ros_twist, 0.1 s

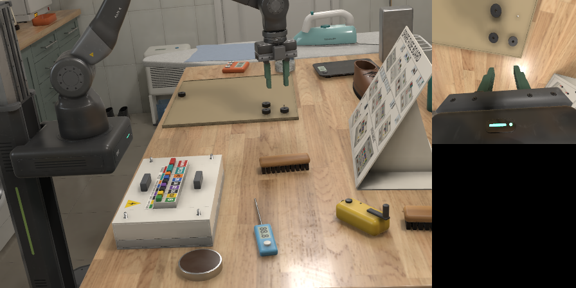R 640 41 980, -1 0 -100, 97 26 -1, 39. Base. Camera 652 -1546 1460, -12 92 -38, 99 9 -10

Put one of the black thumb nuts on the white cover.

twist: {linear: {x: 0.043, y: 0.144, z: -0.145}, angular: {x: 0.01, y: -0.02, z: 0.07}}
gripper: {position: 0.039}
cmd_vel: {linear: {x: 0.000, y: 0.000}, angular: {z: 0.00}}
